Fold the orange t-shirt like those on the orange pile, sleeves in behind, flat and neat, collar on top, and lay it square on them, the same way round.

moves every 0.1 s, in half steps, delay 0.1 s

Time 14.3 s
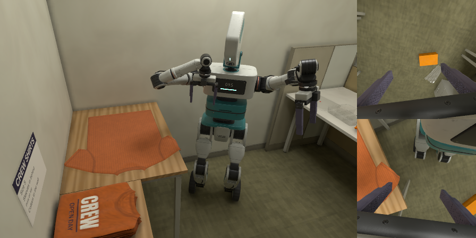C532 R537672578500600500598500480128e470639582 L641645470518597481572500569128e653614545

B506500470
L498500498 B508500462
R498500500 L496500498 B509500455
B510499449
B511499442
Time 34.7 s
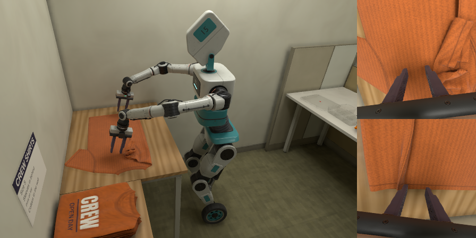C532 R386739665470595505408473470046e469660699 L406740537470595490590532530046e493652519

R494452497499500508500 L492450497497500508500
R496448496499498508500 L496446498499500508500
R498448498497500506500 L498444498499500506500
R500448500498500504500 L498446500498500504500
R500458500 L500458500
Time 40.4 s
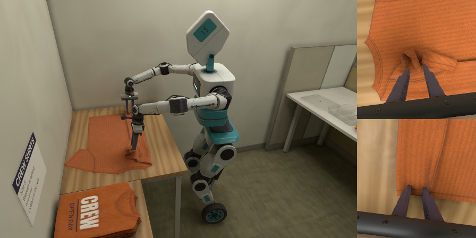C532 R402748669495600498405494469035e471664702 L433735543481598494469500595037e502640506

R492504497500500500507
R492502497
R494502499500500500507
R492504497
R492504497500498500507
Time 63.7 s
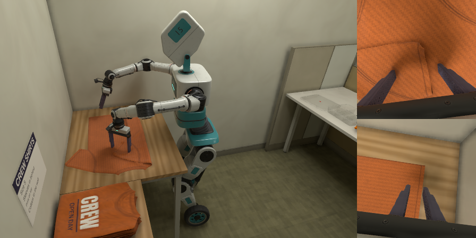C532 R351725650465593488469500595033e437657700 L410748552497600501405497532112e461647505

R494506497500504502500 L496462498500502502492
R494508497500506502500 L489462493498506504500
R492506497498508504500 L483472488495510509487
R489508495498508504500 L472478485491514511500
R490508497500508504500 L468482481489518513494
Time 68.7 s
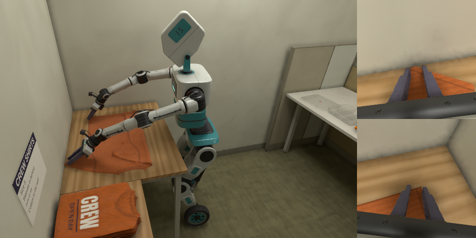C532 R327747645443582506511500599030e431671674 L340746517423561479474500596032e456670519

hold
hold
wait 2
R500504498500500498494 L500504502500500500495
R500504496500500498490 L498504502500500500490
L498504502
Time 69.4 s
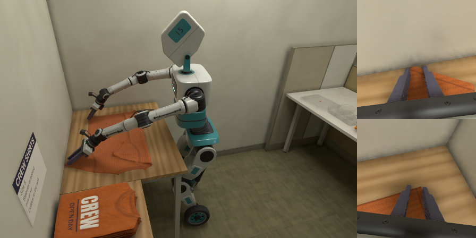C532 R327747645443582506511500599031e431671673 L340746517424561479474500596033e456670519

R499506494500500500490 L500504504500500498495
R499506494500500500495 L500504504
R499504492500500500490 L498504504500500500496
R499504492500500498490 L498504504
R499504492500500498490 L498504504500500498492
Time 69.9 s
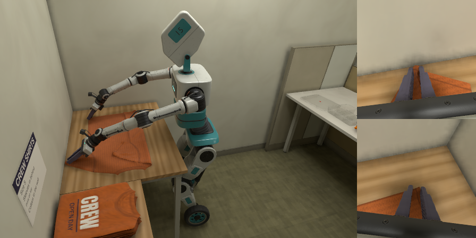C532 R327747644443582507512500599020e430671671 L339746518424561479474500596015e456670520

R499506492500500500494 L498504504500500498492
R499506494500500500495 L500504504500500500495
R502504496500500500495 L500504504
L498504502
hold
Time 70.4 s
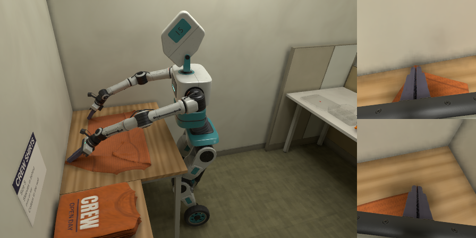C532 R327747643442582507512500599002e430672670 L339746519424561479474500596003e455670521

hold
R500506498500500498500 L500504502
hold
hold
hold
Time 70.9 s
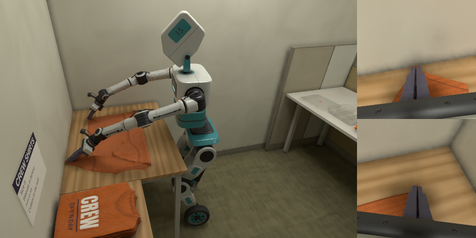C532 R327747643443582507512500599002e430672670 L339746519424561479474500596003e455670521

hold
R500494500 L500488502502500498500e500482496
R502484500500498498500 L500472502e501470488
R500480500500498496500 L502464498e500468484
R502482500 L504466500e502470484
R502480502500498498500 L506458501500500498500e506462479
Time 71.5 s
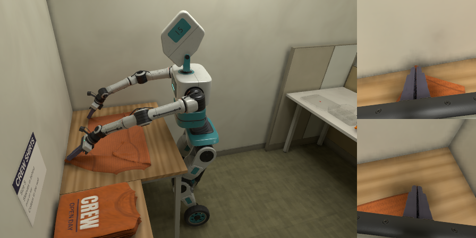C532 R327744643444583506511500599002e430669671 L339741519424562479474500596003e455663518

R504474504500498496500 L512448503e506452475
R506470503499498494500 L517442506502500498500e507448473
R510472501499496494500 L519444506502500496500
R510474503500496496500 L523448508
R513474505500498496500 L527448509500500498500
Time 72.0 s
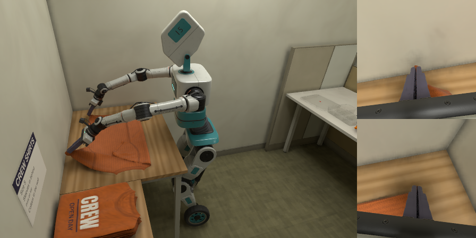C532 R329737643448585504508500600002e430665675 L343726521426564480474500596003e458650510

R515476505500498496500 L531450509500500498500
R515476505500496496500 L535454511
R519480506499496494500 L537456512502500498500
R519480506499498494500 L540458514502500496500
R521480506500498496500 L544462516
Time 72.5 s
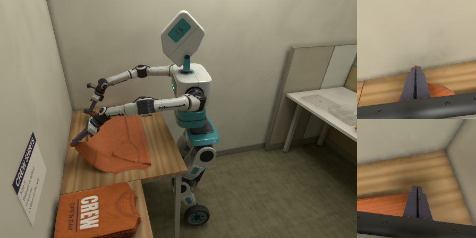C532 R334730645451587503505500600002e430661682 L353713524426565480474500597003e464640503

R521482508500496496500 L548464515e522464482
R523484508499496494500 L550468515500500498500e524462483
R523484506499496494500 L550470517500500496500
R525488508500498496500 L554476517
R525490508500498496500 L556480519502500498500
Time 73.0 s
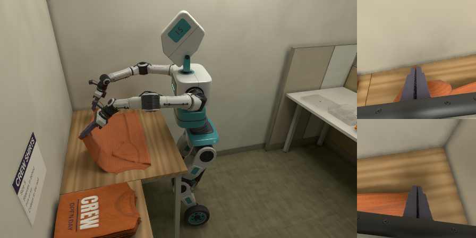C532 R340725646455589501502500600002e432658689 L367703528428566480474500597003e471631497

R527492509499496494500 L556482519502500498500
R527494509499496494500 L556484519500500496500
R527496509501498494500 L558490518e519480490
R527496509502498496500 L560494518502498498500e517482492
R529498507500496496500 L560500520502498496500e515488490
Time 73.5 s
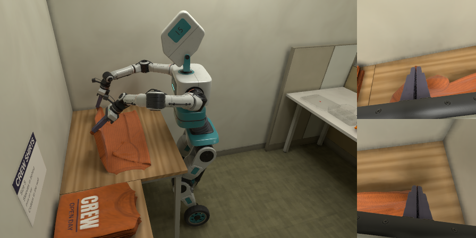C532 R347724649459591500500500600002e435657695 L383699534429568481474500597003e477626493

R527502509499496494500 L560502520e513492493
R527504509499496494500 L558506520500500498500e511494493
R527506509500496496500 L558510518500500498500e509496493
R527508507500498496500 L558514518500500496500e506498495
R527510507501498494500 L558520518e502500498
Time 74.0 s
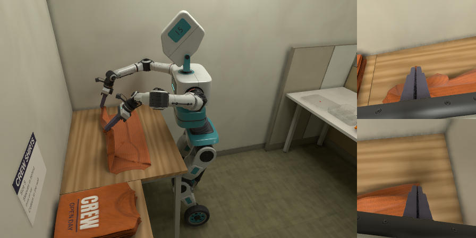C532 R355724651462593498496500600002e438657701 L400701539430569481474500597003e480625491

R527512509501496494500 L554522519502500498500e498502502
R523512508500496496500 L550524517502500498500
R515508505500498496500 L531516511
L510506503
L500502500500500498500
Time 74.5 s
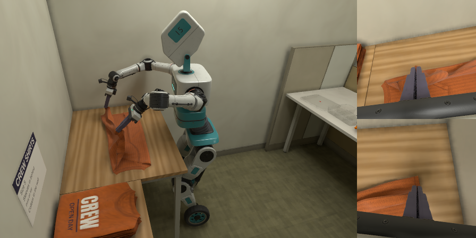C532 R360727653466594498494500600002e439657704 L411705543431570482474500597003e480626491

hold
R500500500500500502500 L500498500
hold
R500500500
hold
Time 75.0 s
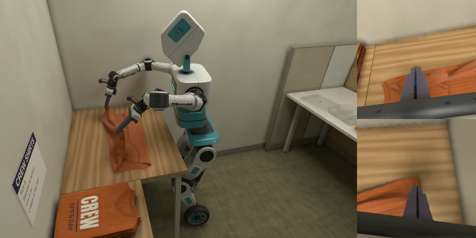C532 R360727653466594498495500600002e439657704 L411705543432571482474500597003e480626491

hold
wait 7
R494498499 L490496497
R490496497500500502500 L479492494500500502500
R487496495500500504500 L475490492
R486496497500502504500 L475490490498500502500
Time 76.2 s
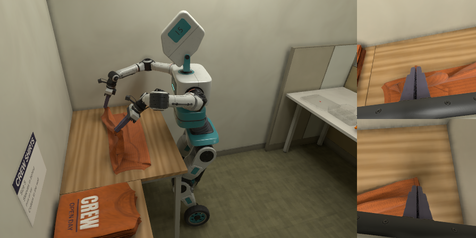C532 R358726652464593498494500600002e439657703 L408704542431570482474500597003e480626491

R484496498498502504500 L473488491498500502500
R483494496499500506500 L469486491
R483496496501500506500 L469486489500500502500e500492504
R483496494500500504500 L467488489500500504500
R481496494500502504500 L465488489498500504500
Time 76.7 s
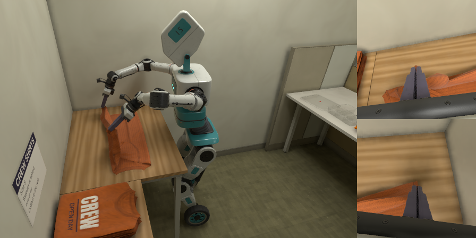C532 R354725651460592498496500600002e437657701 L399701539430569481474500596003e480625491

R481498496501502506500 L465492489
R481500496 L465494487498500502500
R481500496498502504500 L465496487498500504500
R481500494499502506500 L465498489500500504500
R481502496501500506500 L465498489500500504500e493502507
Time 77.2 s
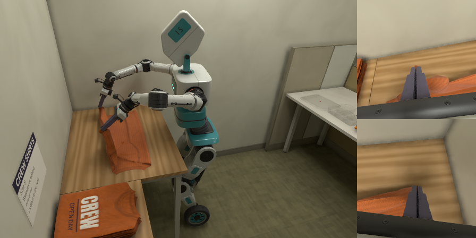C532 R348725650456590499498500600002e436658698 L389699536428567480474500596003e478627492

R483504496500500504500 L467504489
R485506495500502504500 L471510489498500502500
R487506495500502504500 L473514491498500502500
R487508495500502504500 L475512492
R488506497498502504500 L477512492500500502500
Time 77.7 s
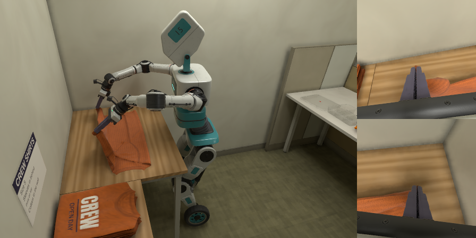C532 R344726649453588500499500600002e435659695 L381702533427565480474500596003e475629494

R490506497 L479510492
R494502499500500502500 L489506495500500502500
L498502500
hold
hold
